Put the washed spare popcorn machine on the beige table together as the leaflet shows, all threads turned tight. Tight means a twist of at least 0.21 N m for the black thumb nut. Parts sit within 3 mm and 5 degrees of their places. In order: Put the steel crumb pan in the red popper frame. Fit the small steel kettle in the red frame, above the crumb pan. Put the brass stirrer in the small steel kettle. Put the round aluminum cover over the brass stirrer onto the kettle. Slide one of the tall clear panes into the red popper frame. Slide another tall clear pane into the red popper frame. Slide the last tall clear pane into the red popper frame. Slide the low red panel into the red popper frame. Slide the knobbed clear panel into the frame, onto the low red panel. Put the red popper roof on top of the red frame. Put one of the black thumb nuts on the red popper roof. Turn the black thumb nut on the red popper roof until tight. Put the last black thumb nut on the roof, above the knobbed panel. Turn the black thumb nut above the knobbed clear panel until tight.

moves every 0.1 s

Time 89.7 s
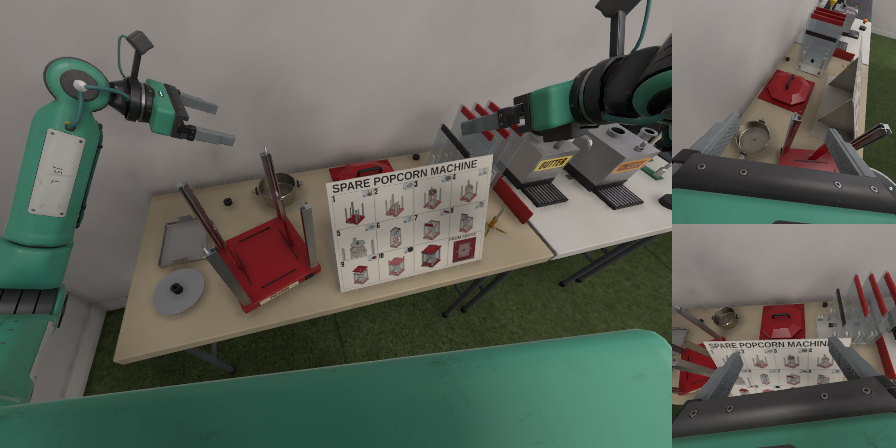C553 R567560351472566570593500538110e652577281 L443578374569558544551505414110e374604285 E494553

R500499499 L500499499
B495501502
B484502507
R499498496 B469504514
B456506520
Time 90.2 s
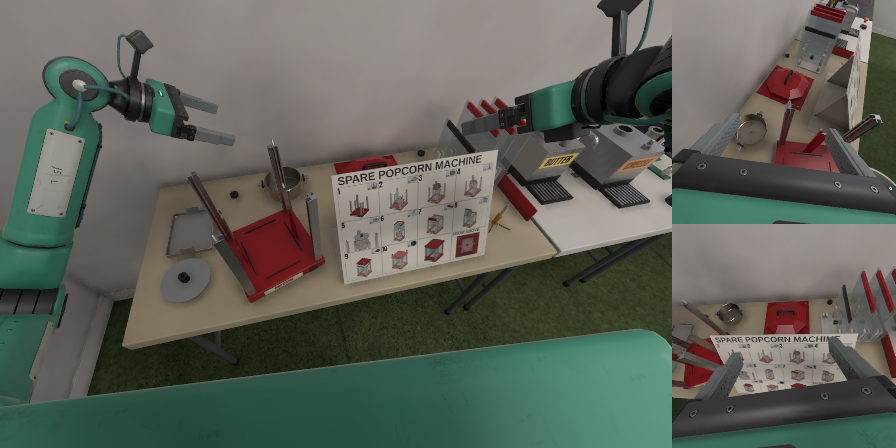C553 R567561350472566569593500538110e652576280 L443578373569558544551505414110e374604286 E494553

B447507524
B443507526
B446507525
B454506522
B465505516
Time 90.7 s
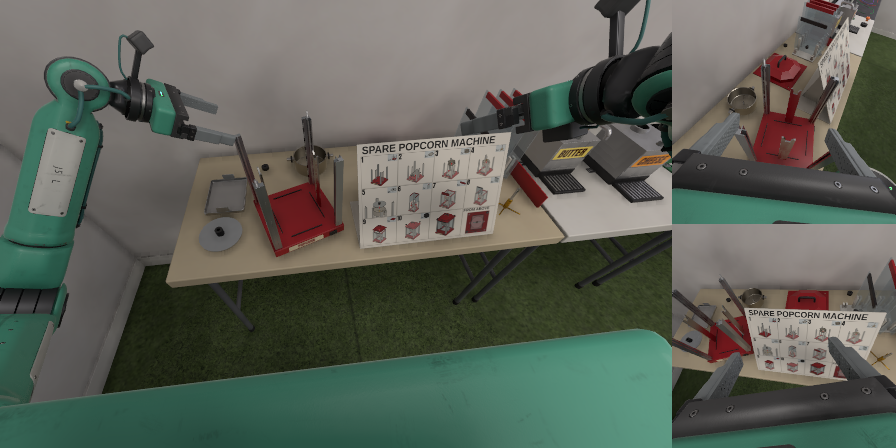C553 R567560351472566570593500538110e653577283 L443577375569557544551505414110e374604289 E494553

B480503510
hold
hold
hold
hold
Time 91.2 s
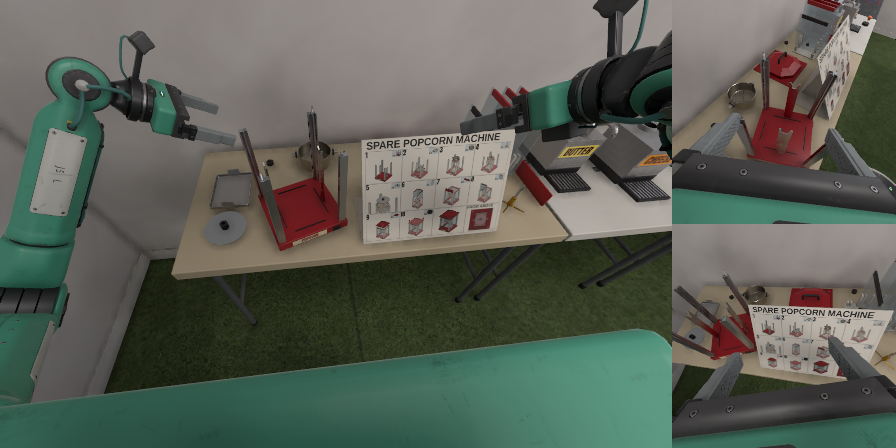C553 R567561351472566569593500538110e652577280 L443578374569558544551505414110e374604284 E494553

hold
hold
hold
hold
hold
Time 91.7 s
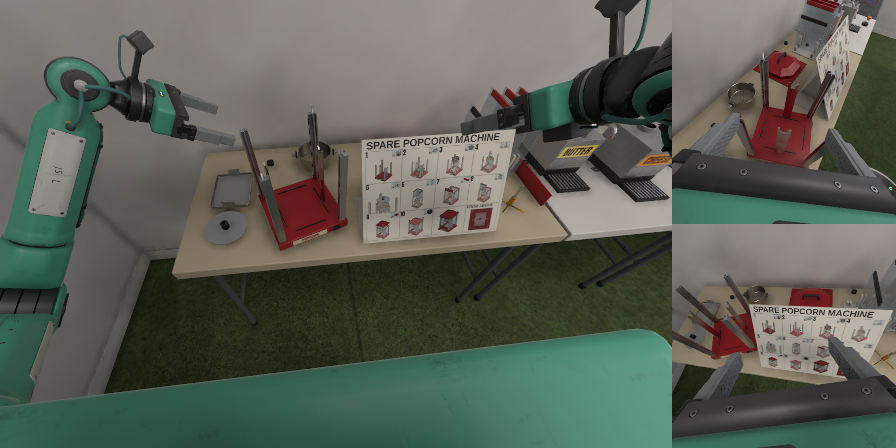C553 R567560351472566570593500538110e652577281 L443578374569558544551505414110e374604284 E494553

hold
L494512502499494501500
L489526506497488503500
L485534508496484504500
L483537509496483504460
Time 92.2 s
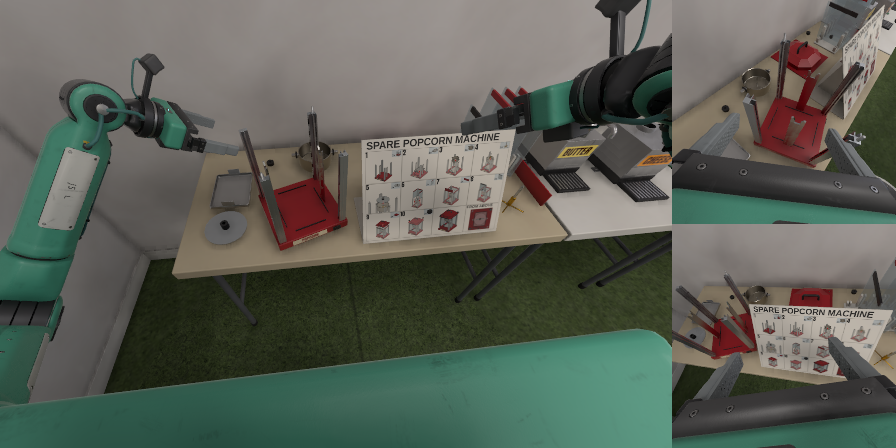C553 R567560350472566570593500538110e652577281 L438589377558563553565504424109e372607281 E494553

L483539508496482504460
L483539508495482504462e503513489
L483539508495482504500
L483539508495482503500
L483539508495481503500
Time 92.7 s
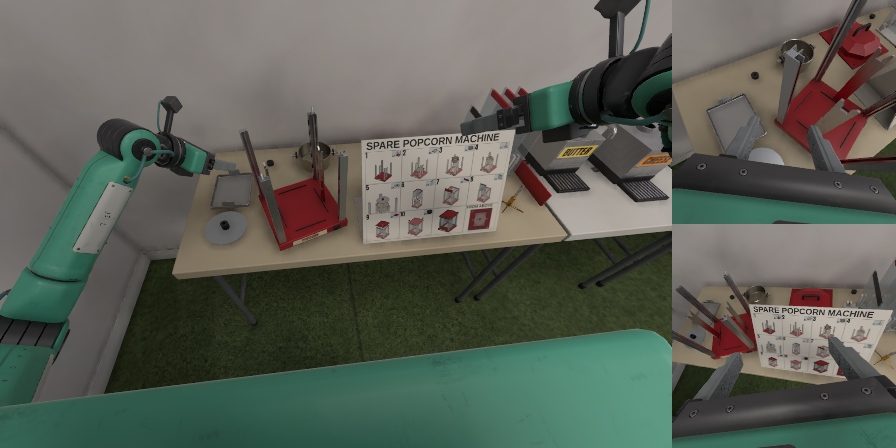C553 R567561351472566570593500538110e652577281 L430609382536570562585503447062e373613274 E494553

L483539508494482502500
L483539507494482502500
L483539506494482502500
L484538506494482501500
L484539507494481501500
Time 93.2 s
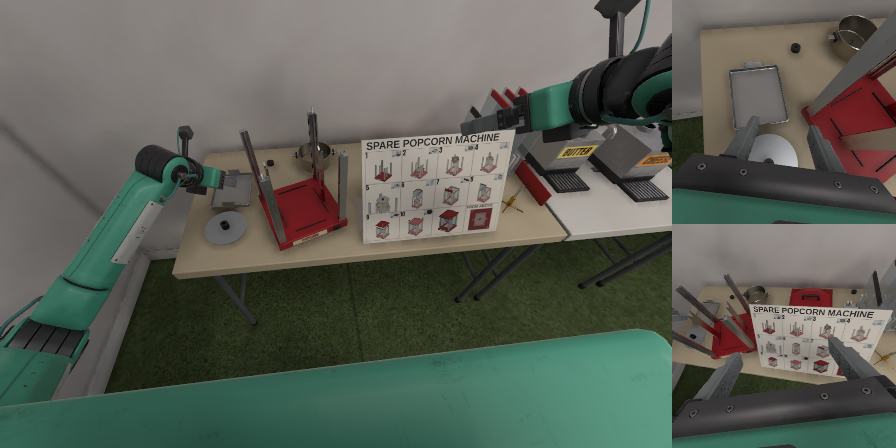C553 R567561351472566570593500538110e652577281 L420632387511578561598501482062e377619273 E494553

L484539506494481501500
L484537506494482500500
L485534505495484500500e517511505
L488528504496487500500
L493516501498492500500
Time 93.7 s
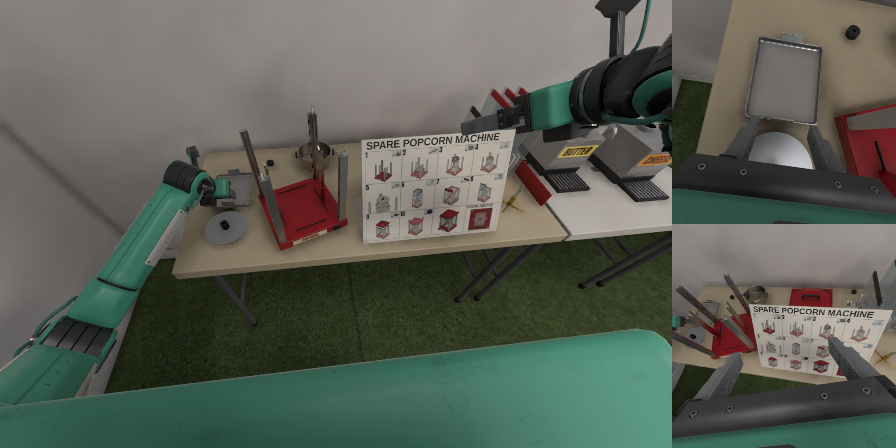C553 R567560350472566570593500538110e652577281 L413650390494584554599500511062e385624275 E494553

hold
hold
hold
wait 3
L499498499
hold
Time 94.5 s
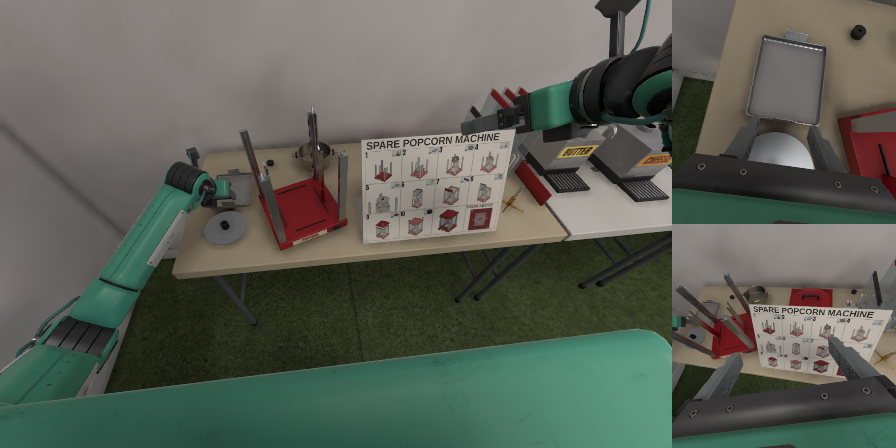C553 R567560351472566570593500538110e652577281 L412650390493584554599501512062e386625275 E494553

hold
hold
L500509505
L500518511499500499500
L500522512
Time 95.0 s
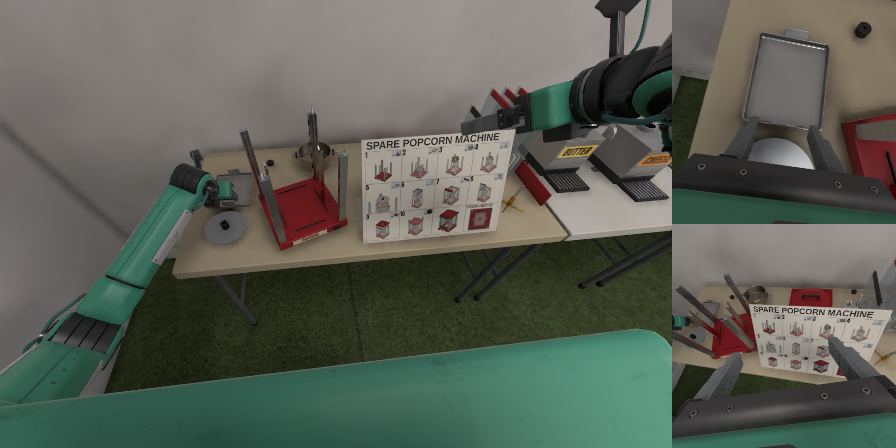C553 R567560351472566570593500538110e652577281 L412654393494584553599500512062e388625276 E494553

L500520509
L500518505
L500515502
L500511500
L499507500
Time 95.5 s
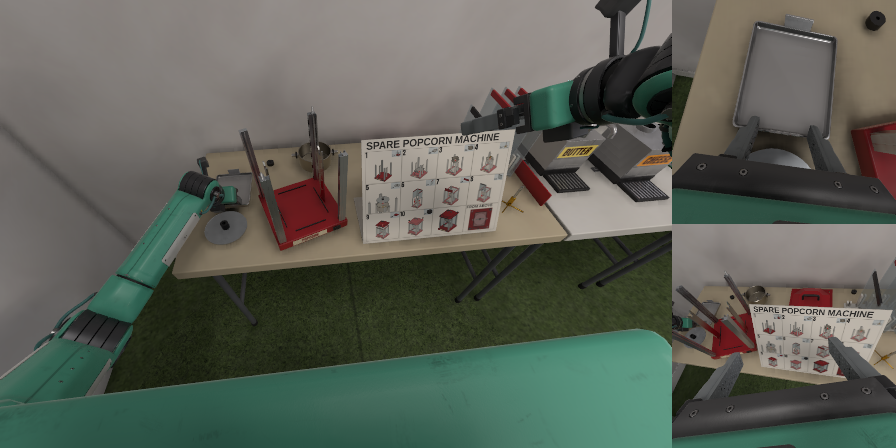C553 R567560350472566570593500538110e652577281 L412663396494584553599500512062e390626278 E494553

L499506499499500500460
L499506499499500500460
L499506499499499500460
L499505499499499500490
L499505499500500500490
L499505499500500500490
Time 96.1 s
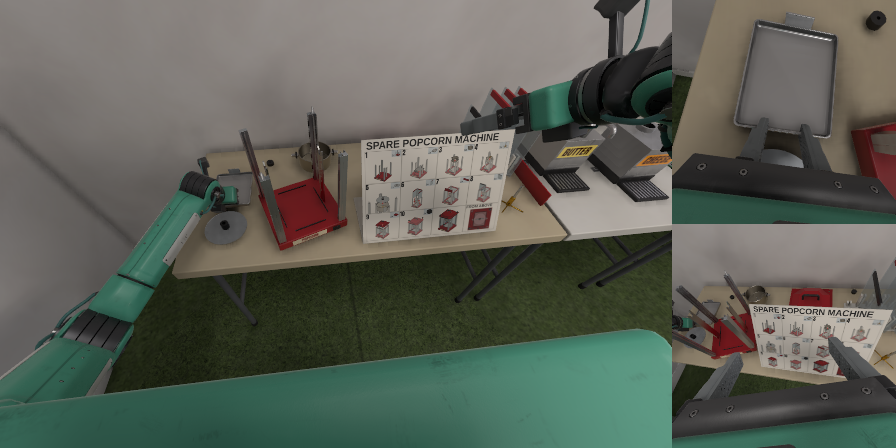C553 R567560351472566570593500538110e652577281 L412663397494584554599500512039e390626278 E494553

hold
hold
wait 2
L499492499
L499479499
L499467501
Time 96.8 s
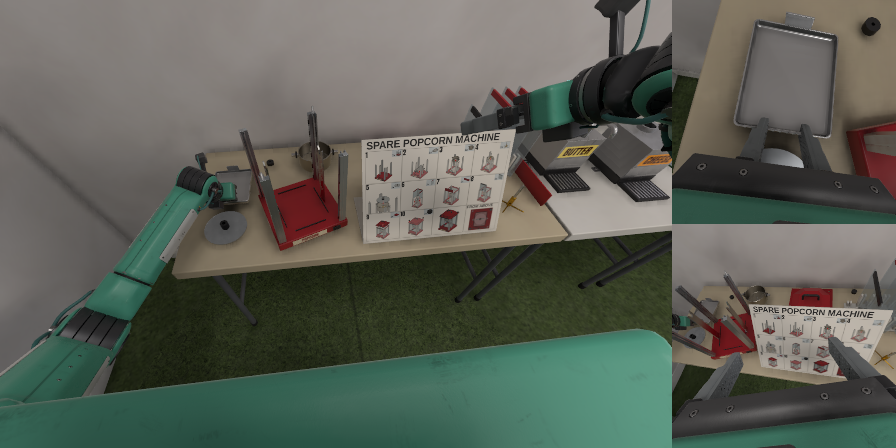C553 R567560351472566570593500538110e652577281 L412658396494585553599500512039e390625278 E494553

L499465499
L500465499
L500465500e499492509
L499465500e500492510
L500466500
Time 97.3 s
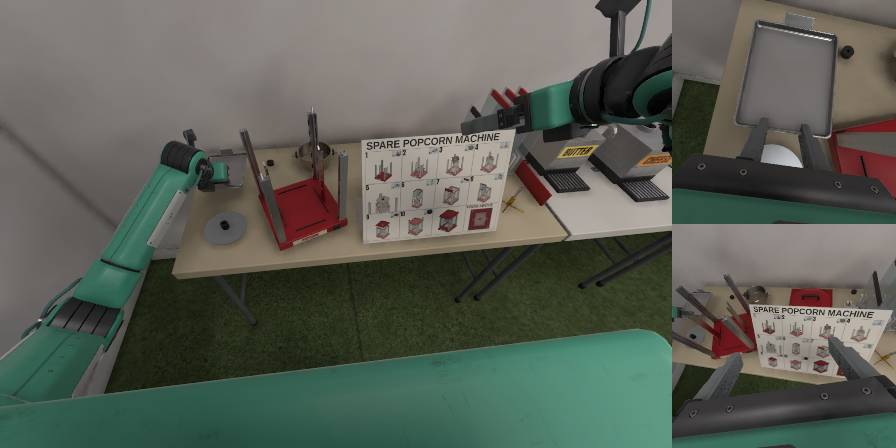C553 R567560350472566570593500538110e652577281 L412640396494585553599500512039e388621282 E494553

L499465500
L499464499
L499463500
L500463500
L500463500
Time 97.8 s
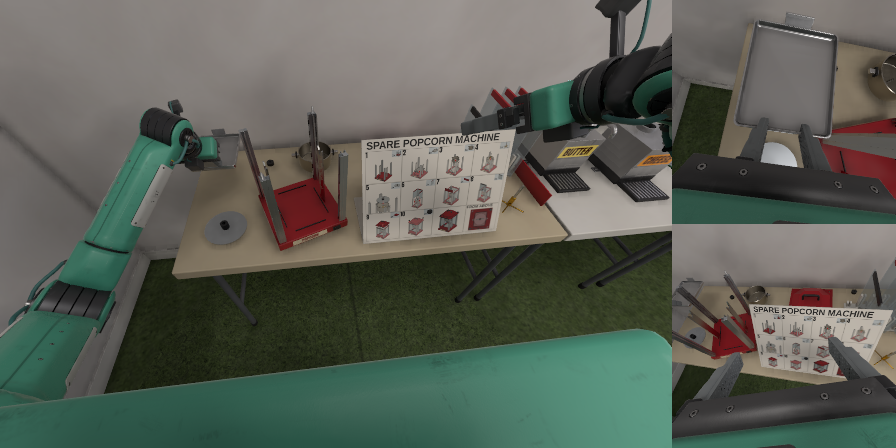C553 R567560350472566570593500538110e652577281 L412621397494585553599500512039e386614288 E494553

L500462500e495482513
L500461500e491476513
L500460499
L499459499e495476514
L502460499e492473513
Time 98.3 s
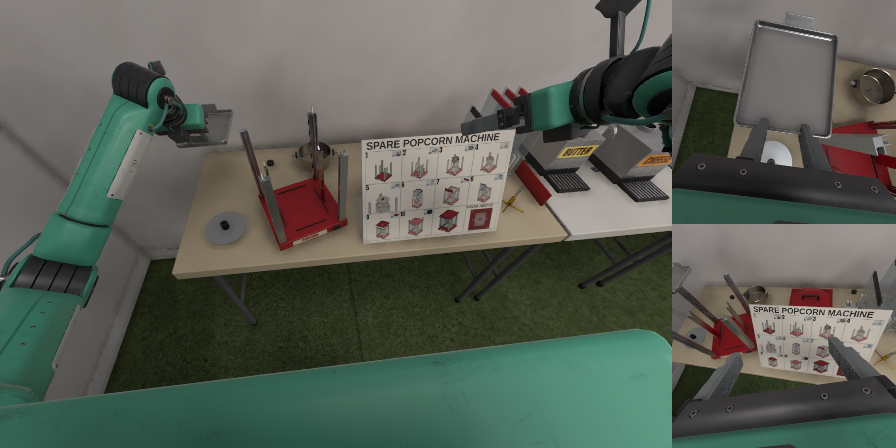C553 R567560350472566570593500538110e652577281 L412601397494585553599500512039e382602294 E494553

L512465495500498500500e494473513
L525472490500496500500e497475512
L538481486501495500500e499476512
L547488482501494500500e500474513
L549495481501493500500e504474515
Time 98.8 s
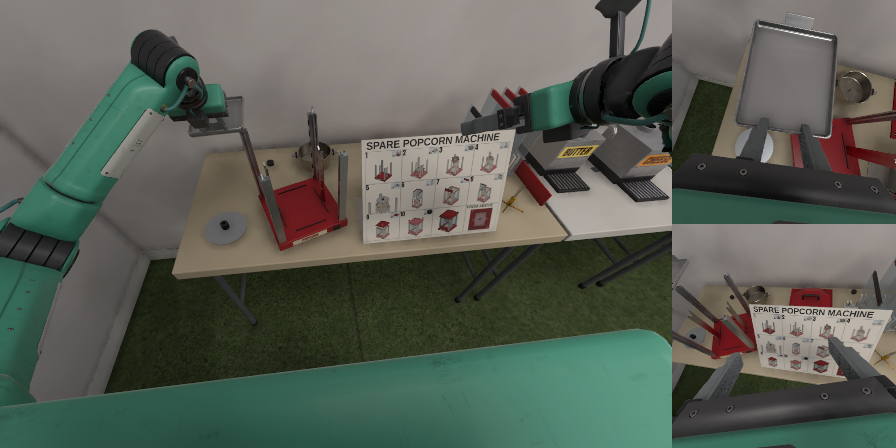C553 R567560350472566570593500538110e652577281 L430590390488585552598501521039e380588301 E494553

L549497481500493500500e508473517
L551498481500494500500e513470520
L551498481500494500500e516468521
L550498480501493500500e519465521
L549498480501493500500e524465521
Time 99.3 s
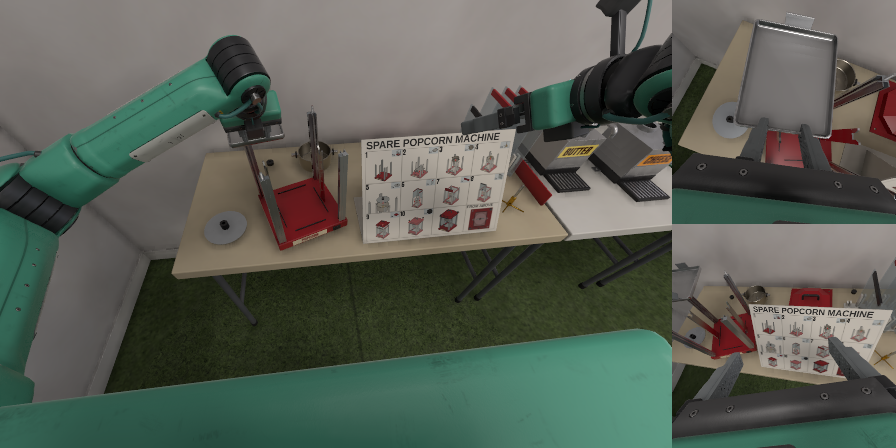C553 R567560350472566570593500538110e652577281 L457590381481584550594501534039e387571311 E494553

L550498480500493500500e531464522
L548500481500494500500e533463520
L541502484501495500500e531467516
L532504487501495499500e525480511
L519512491e518497507
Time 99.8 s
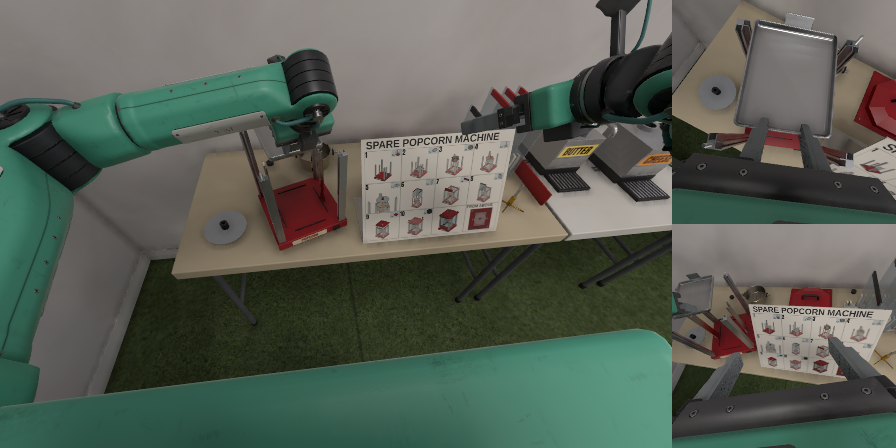C553 R567560350472566570593500538110e651577281 L478592373476584548590501543039e402554321 E494553

L508520495500499500500e509510503
L501523498
L500521498
L499514498501500500500
L499506499
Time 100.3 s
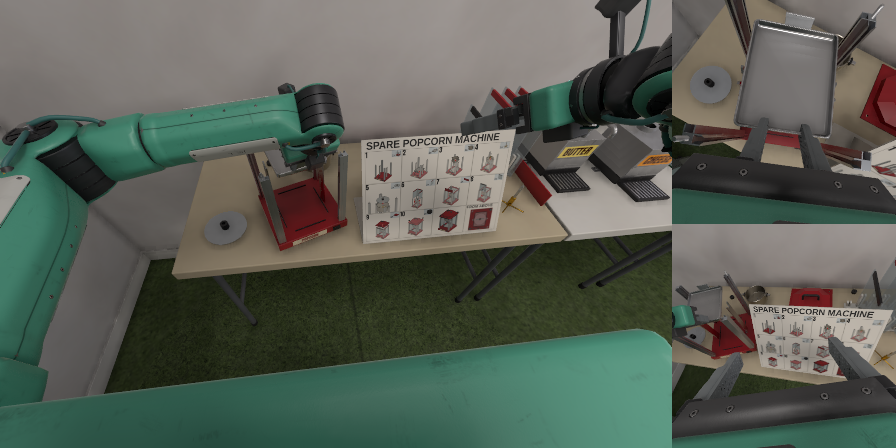C553 R567560350472566570593500538110e652577281 L480603372475584547590501544039e404560321 E494553

L499501499
hold
hold
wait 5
L499512497502501500500
L499528496503502499500
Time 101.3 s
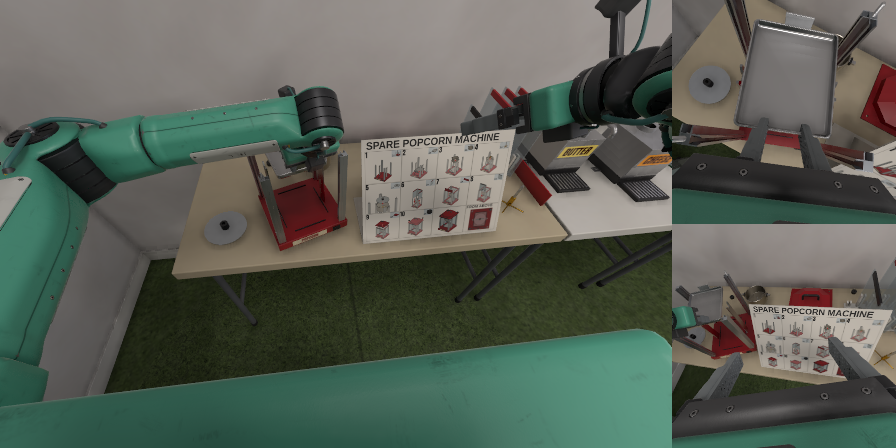C553 R567560350472566570593500538110e652577281 L480604372476584548590501544039e404561321 E494553

L499539497
L499543498
L499545499
L499545499501500500500
L499545499
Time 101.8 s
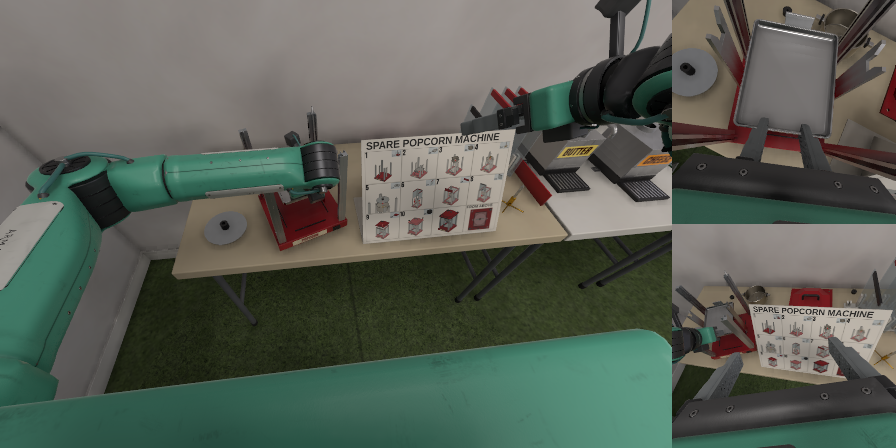C553 R567560350472566570593500538110e652577281 L480629371477584550590499543039e404574319 E494553

L499543498e505520497
L499538498
L499531499
L500525499
L499520498
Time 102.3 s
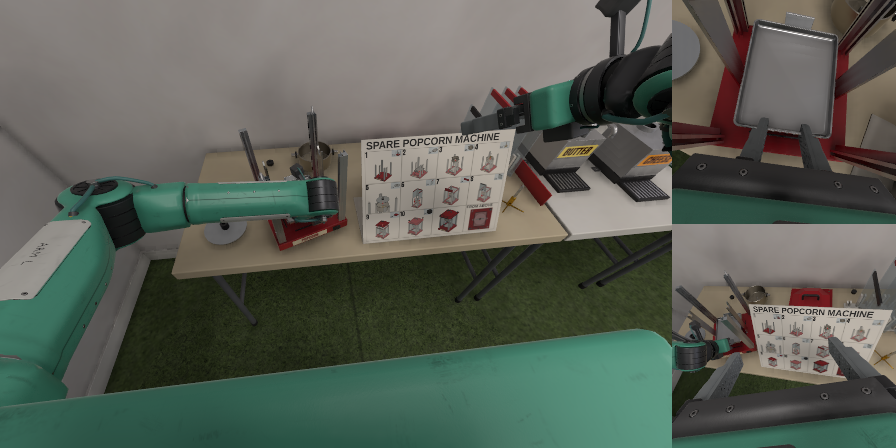C553 R567560350472566570593500538110e652577281 L480649371477584550590499543039e406584317 E494553

L499510499
hold
hold
hold
L500499499
L500501499500500500500
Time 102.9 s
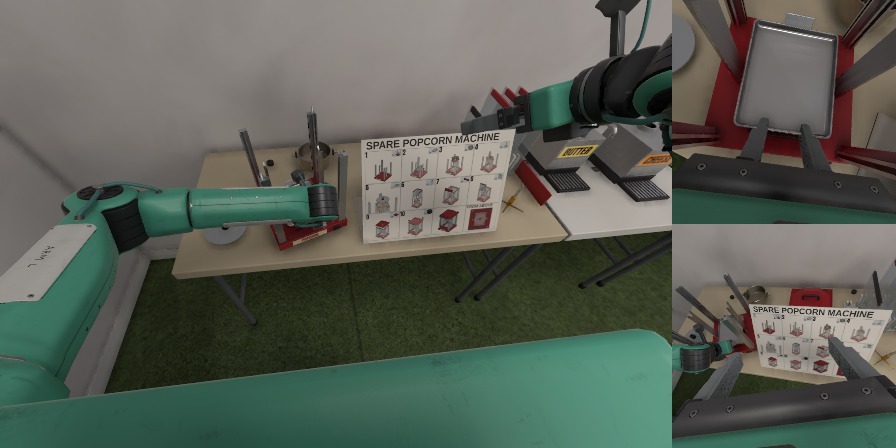C553 R567560350472566570593500538110e652577281 L480652371477584550590499543039e406585317 E494553

L500503499
L500504499
L500504499
L499504499
L499503499
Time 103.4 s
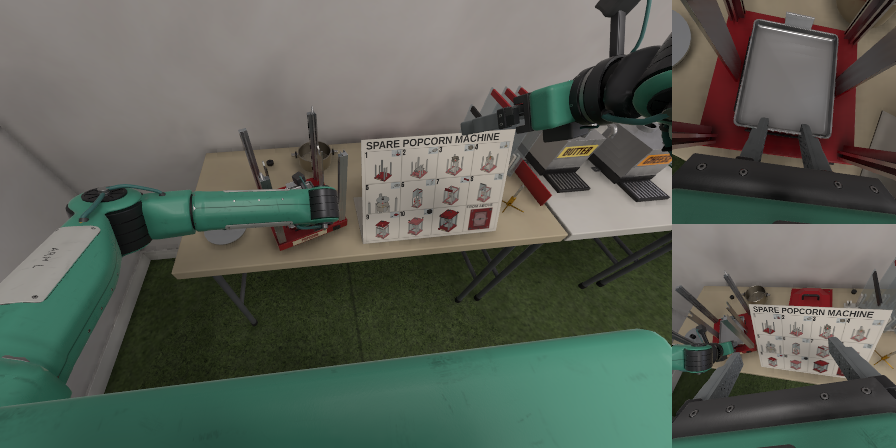C553 R567560350472566570593500538110e652577281 L481654371477584550590499543039e407587317 E494553

hold
hold
hold
L499499499500500500515
hold
hold
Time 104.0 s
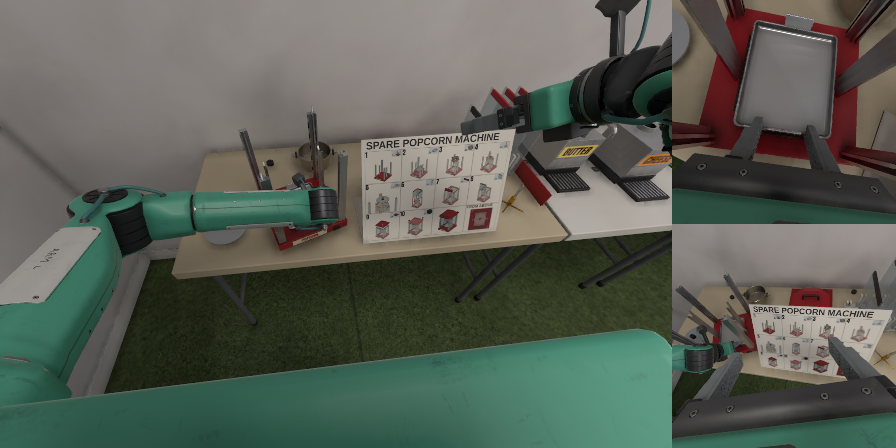C553 R567560350472566570593500538110e652577281 L481655371477584549590499543054e407587316 E494553

hold
hold
hold
L500489497
L501479496
L503471492
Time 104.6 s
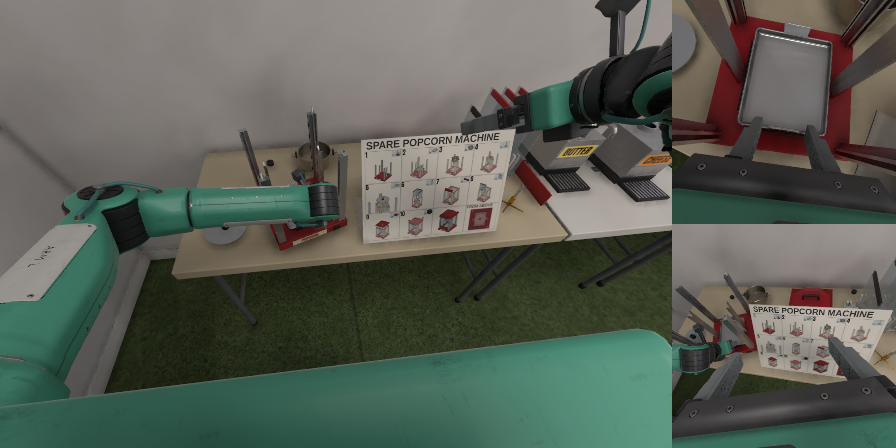C553 R567560350472566570593500538110e652577281 L481650370477584549591499543054e406585317 E494553

L504466489e499483505
L503460491
L501455495500499499500
L499451497
L499449499
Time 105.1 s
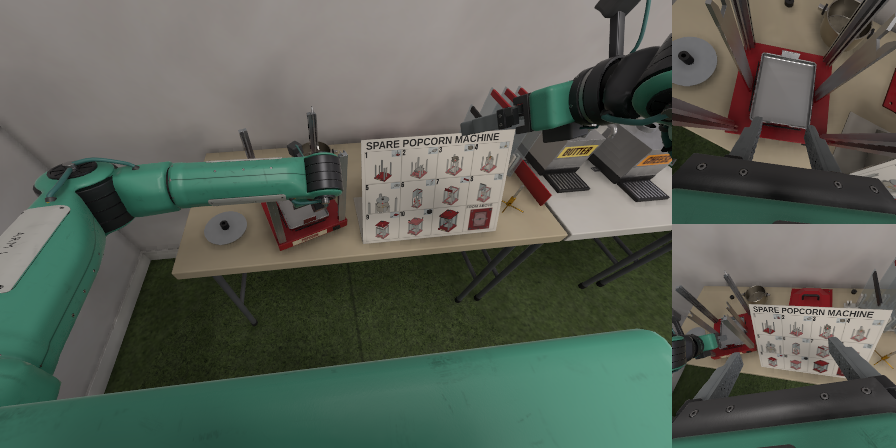C553 R567560350472566570593500538110e652577281 L482626367478584549590499543054e404575319 E494553

L499447500
L499448499e501470505
L499448499e501471504
L499448499e501470503
Re499500501 L499448499e501459502
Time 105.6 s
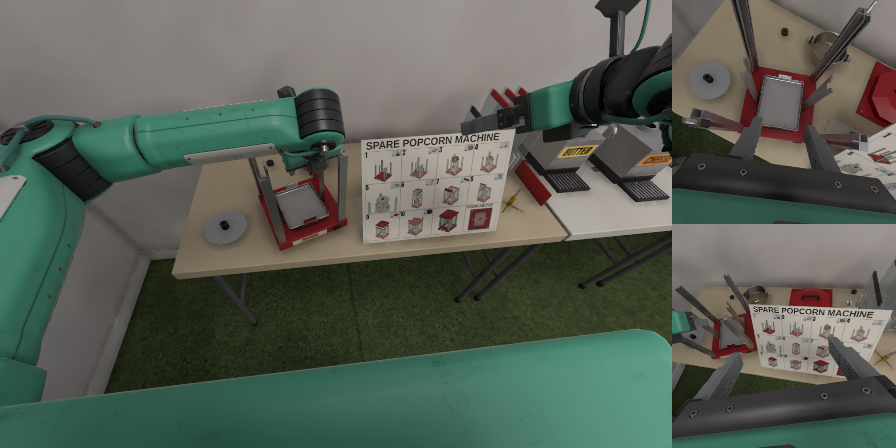C553 R567560350472566570593500538110e652577281 L482599367478584549590499543054e404559321 E494553

L499452499e503459501
L499469499
hold
hold
L499500499500500500500
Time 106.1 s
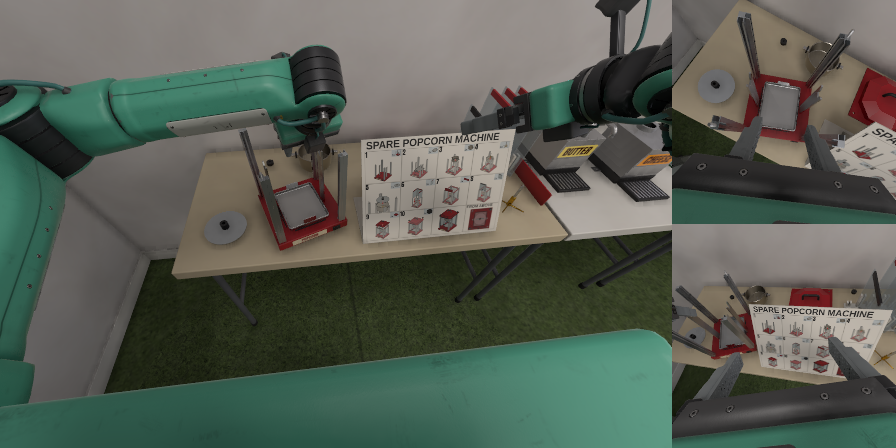C553 R567560350472566570593500538110e652576281 L482588368477584549590499543054e404548321 E494553

hold
hold
hold
hold
hold
B502498504
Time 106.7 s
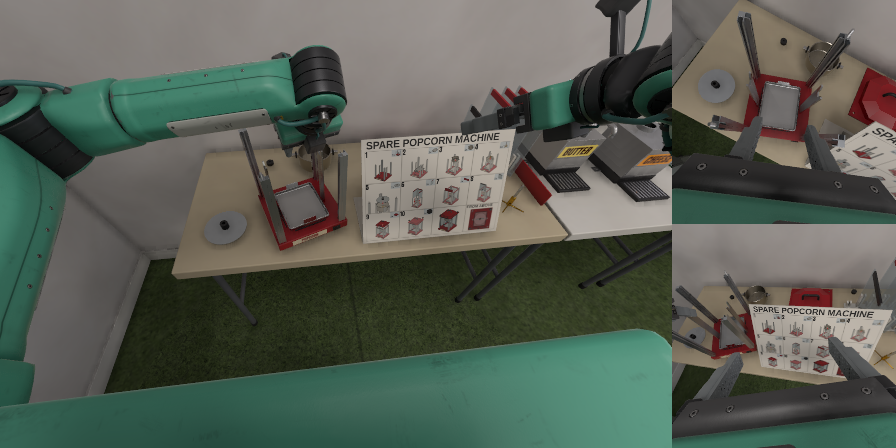C553 R567560350472566570593500538110e652576281 L482588367477584549590499543054e404548321 E494553

B508494514
B517488529
L500501502 B526482543
B534476555
B540473565
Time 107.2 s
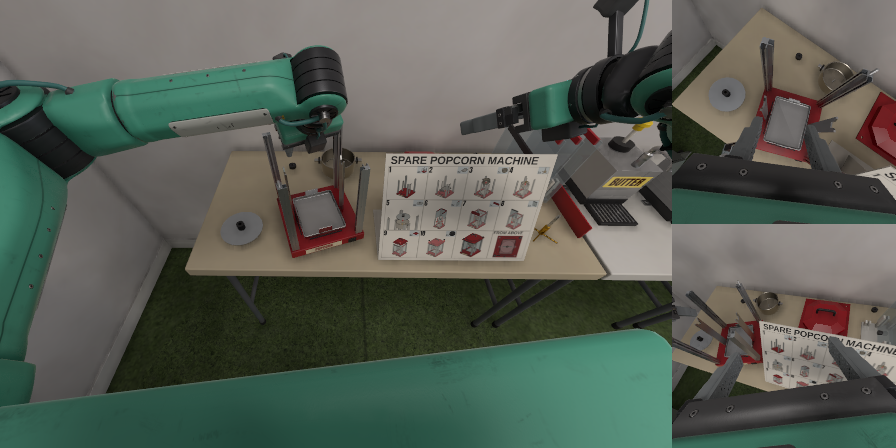C553 R567560351472566570593500538110e652577282 L482588368477584549590499543054e404548322 E494553

B543471570
B544471572
B543471571
B540473566
B535477557
